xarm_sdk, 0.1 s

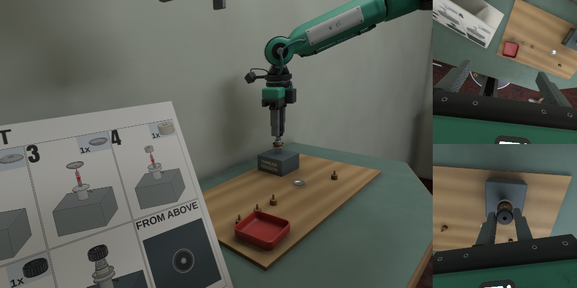R 594 -408 925, 1 0 -100, 7 -100 0, 29. L 558 -57 1216, 0 0 -100, 0 -100 0, 110. Base. Camera 256 303 1126, 59 -75 -28, -80 -60 -7
right.set_servo_cartesian([593.8, -408.4, 925.2, -179.9, -0.6, 4.0])
right.set_gripper_position(223)
left.set_servo_cartesian([558.1, -56.9, 1216.1, -179.9, 0.2, 0.1])
left.set_gripper_position(850)
base.move(0.0, 0.0, 0.0)

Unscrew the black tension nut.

right.set_servo_cartesian([593.3, -407.6, 926.0, -179.8, -0.6, -19.0])
right.set_gripper_position(312)
left.set_servo_cartesian([557.9, -56.8, 1216.2, -180.0, 0.1, 0.1])
